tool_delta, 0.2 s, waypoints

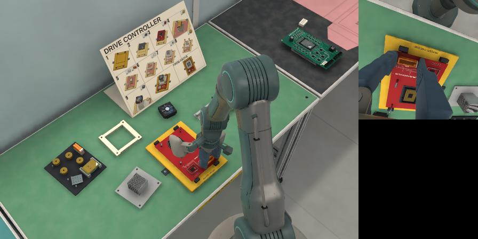R 96 1242 736, -6 100 -6, -72 -9 -69, 48. Base. Camera 1273, 0 80 60, 100 -1 0

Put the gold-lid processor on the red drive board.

R500501486
